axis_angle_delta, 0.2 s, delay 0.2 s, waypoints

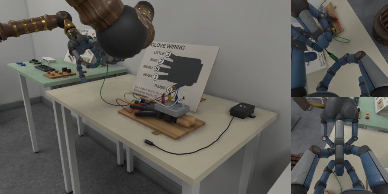R 640 194 215, -20 73 -65, 80 -27 -54, 39, tips 0 -28 179, 31 0 179, 0 31 179, -31 0 179. L 626 249 164, 17 -64 -75, -97 -26 0, 0, tips 0 7 163, 116 0 177, 0 -8 163, -116 0 177. Base. Camera 89 -667 373, 65 69 -33, 73 -69 0

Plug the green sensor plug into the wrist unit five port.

right position: -0.8 2.9 -2.6; rotation: -0.57 -0.70 0.43 0.7; gripper: 2.5; thumb: 0.0 0.8 0.0; index: -0.8 0.0 0.0; middle: 0.0 -0.7 0.0; ring: 0.8 0.0 0.0
left position: 0.1 0.0 -0.1; thumb: 0.0 -0.7 -0.5; index: 0.0 0.0 0.0; middle: 0.0 0.9 -0.7; ring: 0.0 0.0 -0.1
base: 0.0 0.0 0.0
